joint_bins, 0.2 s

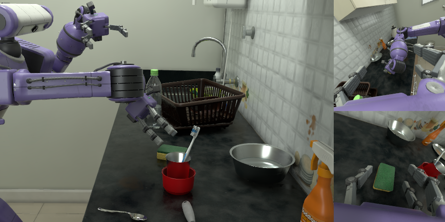R joints 126 28 -88 103 -130 113 112, 615 72 84, 70 -39 -60, -33 -92 21, 95. L joints 15 72 73 123 -45 75 -25, 395 279 385, 48 -83 -27, -88 -46 -12, 128. Torso joints 330. Camera 548 -1109 505, 5 96 -28, 100 -4 3

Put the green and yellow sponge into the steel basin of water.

134 127 110 123 134 112 137 189 128 128 128 128 128 128 128 255 128
